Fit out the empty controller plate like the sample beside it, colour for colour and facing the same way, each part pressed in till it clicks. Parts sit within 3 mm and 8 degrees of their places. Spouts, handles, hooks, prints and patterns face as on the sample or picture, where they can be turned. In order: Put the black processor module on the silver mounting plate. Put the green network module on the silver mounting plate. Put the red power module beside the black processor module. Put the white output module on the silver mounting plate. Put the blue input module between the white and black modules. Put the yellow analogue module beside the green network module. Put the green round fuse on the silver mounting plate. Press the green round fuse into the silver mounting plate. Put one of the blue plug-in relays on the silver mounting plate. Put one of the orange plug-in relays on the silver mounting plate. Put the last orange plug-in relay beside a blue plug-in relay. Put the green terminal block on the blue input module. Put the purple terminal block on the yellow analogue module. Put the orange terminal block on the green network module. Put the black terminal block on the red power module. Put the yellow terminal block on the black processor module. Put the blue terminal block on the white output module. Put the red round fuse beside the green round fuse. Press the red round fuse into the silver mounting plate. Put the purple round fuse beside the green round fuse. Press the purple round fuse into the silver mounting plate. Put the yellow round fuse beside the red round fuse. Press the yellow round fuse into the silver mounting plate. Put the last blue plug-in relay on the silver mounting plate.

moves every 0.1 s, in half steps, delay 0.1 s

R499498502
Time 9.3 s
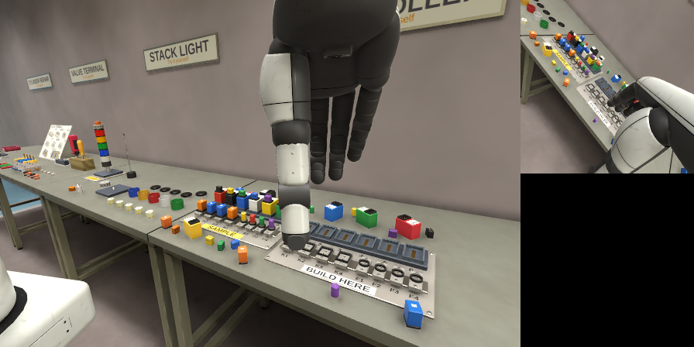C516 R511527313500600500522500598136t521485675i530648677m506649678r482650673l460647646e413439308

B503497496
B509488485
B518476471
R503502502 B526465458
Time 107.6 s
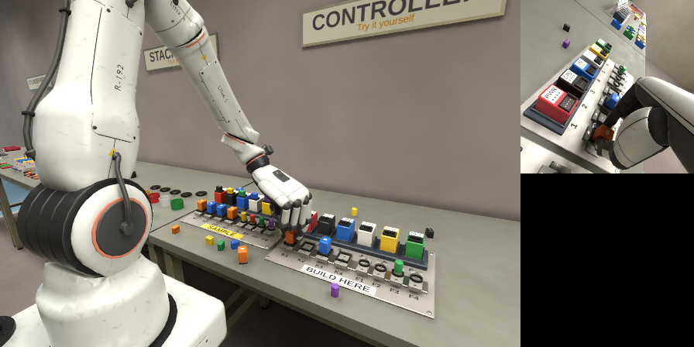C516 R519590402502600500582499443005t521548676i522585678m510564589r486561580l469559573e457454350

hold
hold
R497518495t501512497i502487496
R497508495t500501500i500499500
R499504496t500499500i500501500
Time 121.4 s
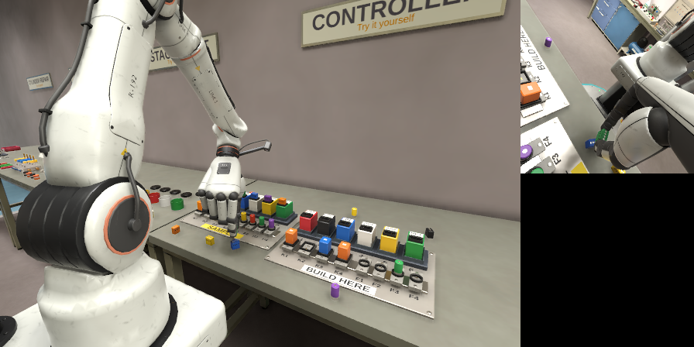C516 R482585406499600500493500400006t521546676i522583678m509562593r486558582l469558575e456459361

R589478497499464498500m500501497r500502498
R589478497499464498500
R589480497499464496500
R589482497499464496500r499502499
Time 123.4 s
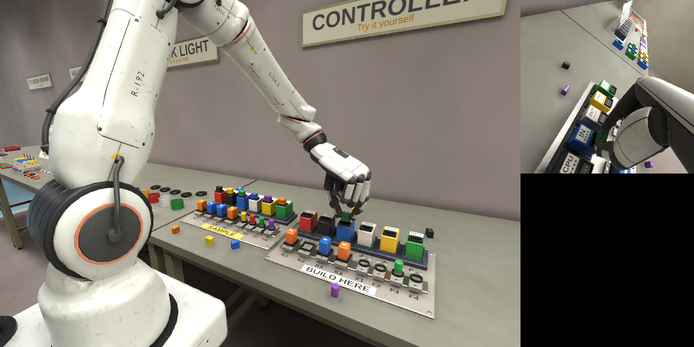C516 R556577404501600498582498442006t521546676i522583678m510564589r485561579l469559573e469459354

R498506501
R498510501
R500512500
R499516498
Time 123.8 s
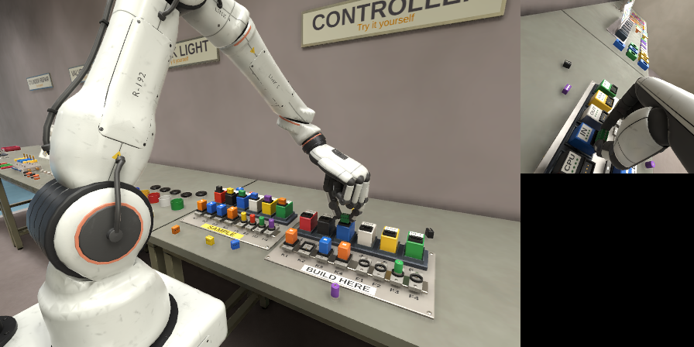C516 R556579404501600497582497443006t521546676i522583678m510564589r485561579l469559573e470459355

R499518498
R497522497
R497530495
R497528495
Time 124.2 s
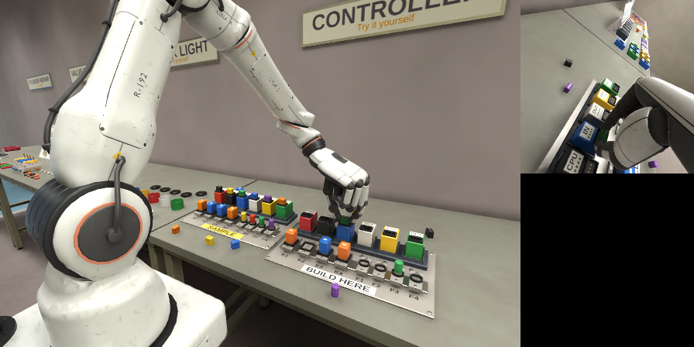C516 R556581405502600498582497443006t521546676i522583678m510564589r485561579l469559573e470459356

R497528495
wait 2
R497518495t501513497i502486496
R497510495t499500500i500499500
R497504495498500501500t500499500i500501500
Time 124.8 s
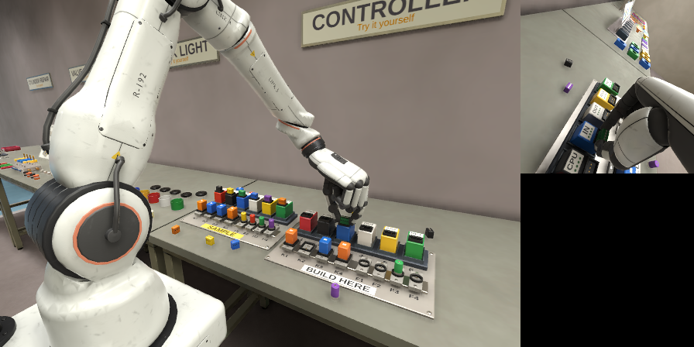C516 R556581404502600498582497443006t521546676i522583678m510564589r485561579l469559573e470460355

R497502495t500499500i500501500
R497500497t500499500i500502500
R499496498t500498500i500502500
R502478499t500491500i499511499m500499506r500498505l500499502
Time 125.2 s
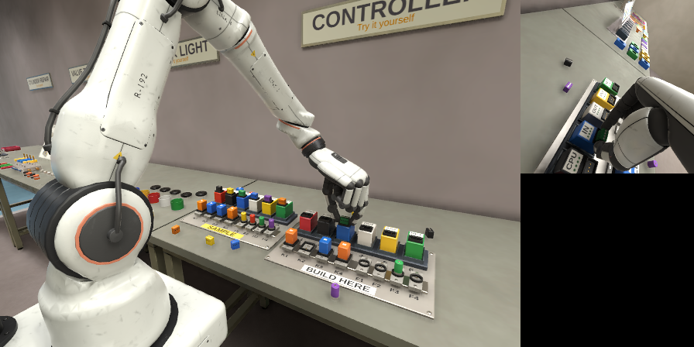C516 R556581404502600497582497443011t521543677i522586679m510563589r485561579l469559573e470460355

R514458501500498500500t500488500i499516499l501497508
R543458510502496500500t500492500i499511500m499499511r501496506l500499506
R574476518502494500500t501499500r500498507l500499503
R591504522501492502500i500499500m499500508r500499506l501500502
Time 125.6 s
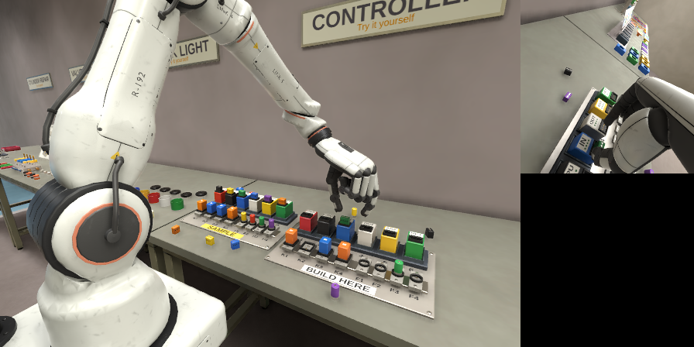C516 R564573406501600497584498445027t521533677i521601678m509562600r486557587l469557579e473460355

R595524523502492500500m500500503r500501505l501500502
R589544521504494499500m500500503r500500503l501500502
R582554520504494499500m500500502r500500503l500500502
R566556516502494499500l500500502
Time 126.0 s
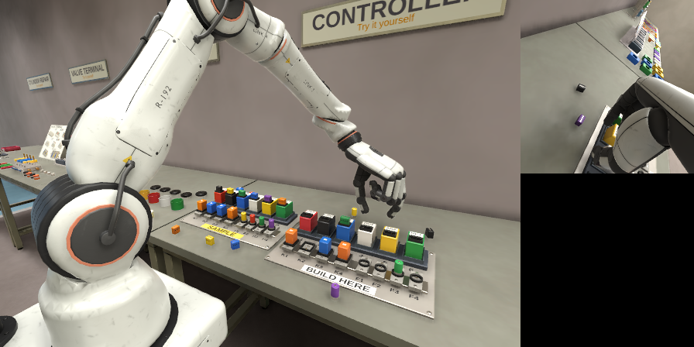C516 R582580411499600499586500449025t522534677i521600678m509561604r486557592l469557582e483467361

R553550513503494497500
R535538508m500501501l501499501
R522522503l501499501
R510508502l501499501
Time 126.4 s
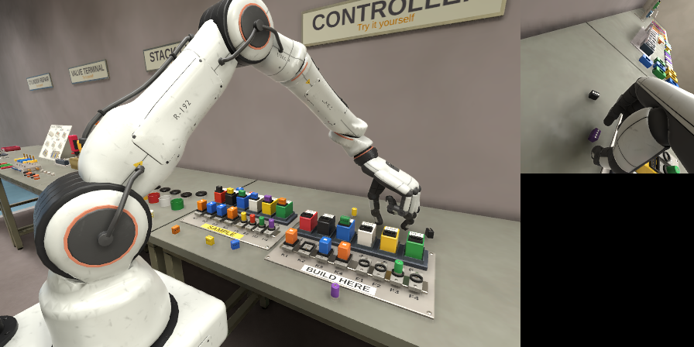C516 R593590414499600499588500452025t522534677i521600678m509562605r486557594l469556584e492476366

hold
hold
hold
hold
hold
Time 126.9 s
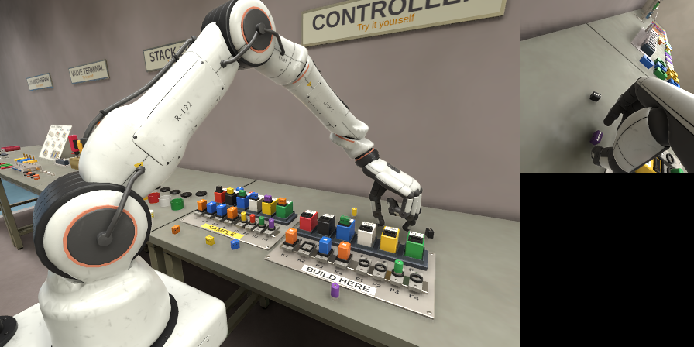C516 R593591414500600500588500452025t522534677i522600678m509562605r486557594l470555584e493477366

hold
R498498500
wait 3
R500506498500504500500t500505500i500495500
R503514497500508500500
R502518499t500504500i500495500
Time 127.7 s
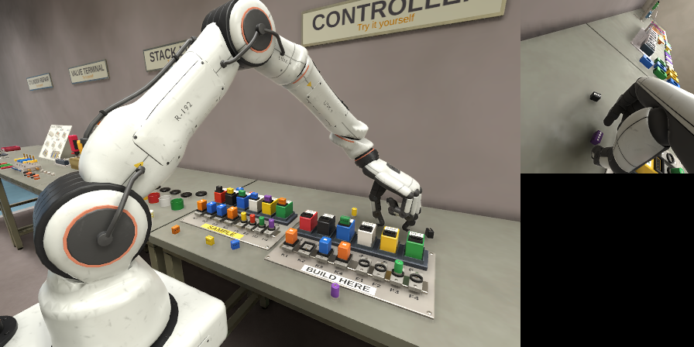C516 R594591414500600500587500451024t522535677i522598678m509562605r486557594l470555584e493478367

R500516500t500504500i500495500
R498514500i500495500
R499512498t500504500i500495500
R499506498t499504500i500495500
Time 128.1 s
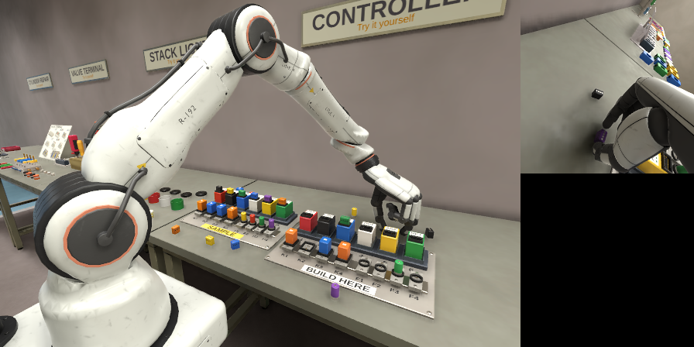C516 R594596414500600500586500449014t522541677i522591678m509562605r486557594l470555584e495480368

R499502498t499504500i500495500
R498500500t499504500i500494500
Rt500504500i500494500
Rt501505498i501494498m500500499r500500499
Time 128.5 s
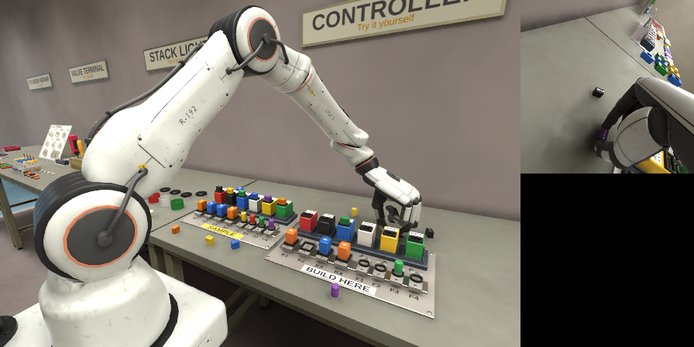C516 R594596414500600500586500449008t521545677i522586679m509562605r486557594l470555584e495480368

Rt502515495i503486494m500500496r500500496l500501497
Rt503524492i504477491m500499495l501501496
R499494498t503526491i504476491m500500495r500500496
R496474493m500500495r500500496l501501497
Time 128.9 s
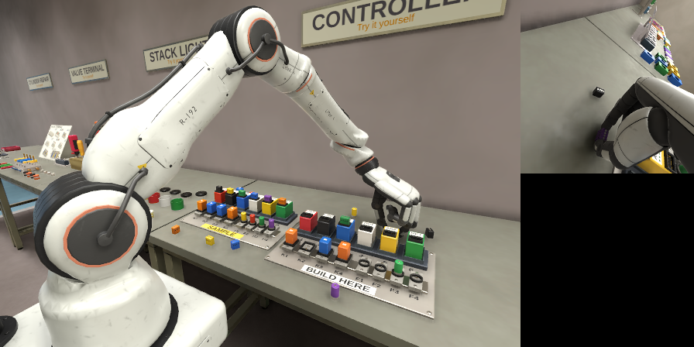C516 R594597414500600500586500449005t521546676i523584678m509562602r486557591l470556581e495480368

R490448483500502500500m500500496r500500496l501501497
R480426471500504500500m500500496r500501496l500501497
R471416456500504500500m500500496r500501496l500501497
R465426440498504500500m500500496r500501496l500501497
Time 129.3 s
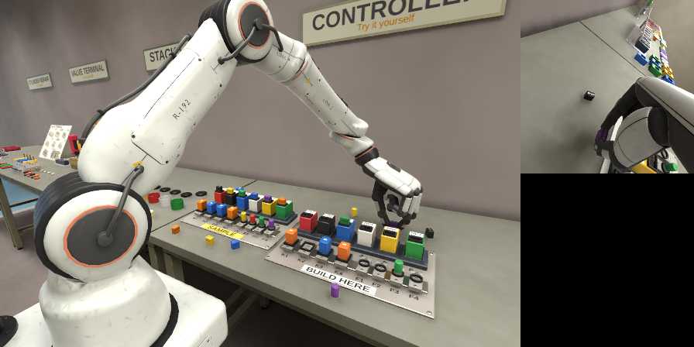C516 R591585409501600500585499447005t521547676i523584678m509562596r486557586l470558577e489471362

R458446428498506500500t503524492m500500496r500501496l500501497
R456476426498508500500m500501496l500501497
R459496432498508501500r499502498
R469508449
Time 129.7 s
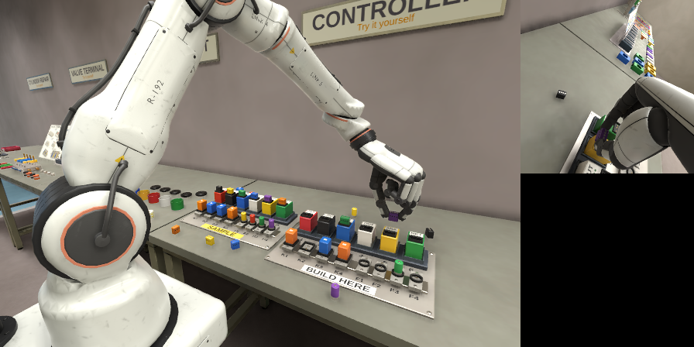C516 R582576394502600500583498444005t521547676i523584678m509563590r486558581l469559573e479462352

R483508469498502501500
R491504486m500501499r500502499
hold
hold
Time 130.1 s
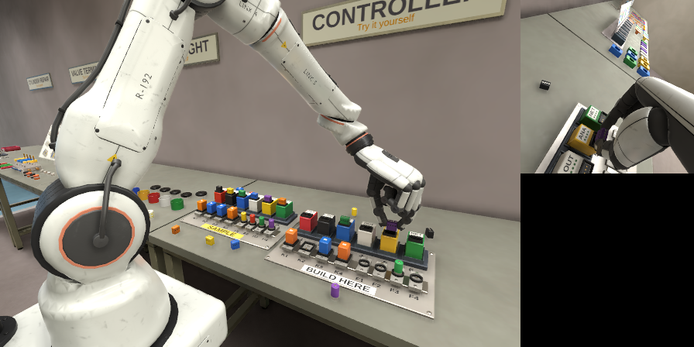C516 R579577389501600499582498442006t521547676i523584678m509564589r486561580l469559572e478461350

hold
R498504500496500499500
R496508501494500501500
R495512503
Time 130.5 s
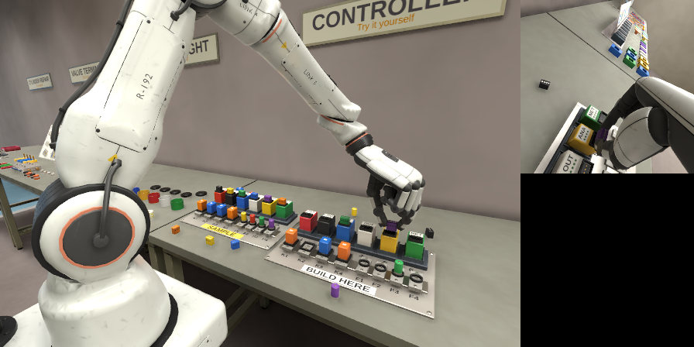C516 R579578389501600497582497442006t521547676i523584678m509564589r486561580l469559572e479461352

R498512501
R499516498
R497518497
R497522497
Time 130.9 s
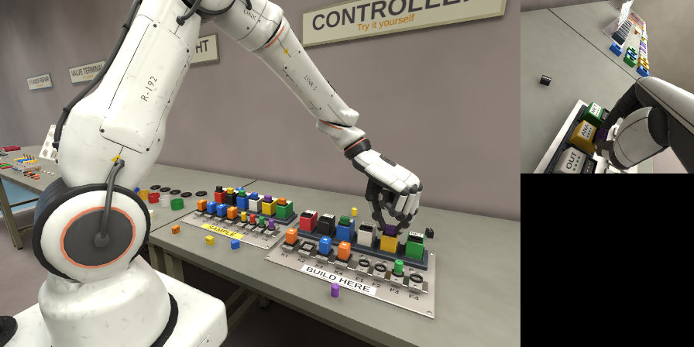C516 R578580389501600496582497443006t521547676i523584678m509564589r486561580l469559572e480462353

R495530497
R495530495
hold
hold
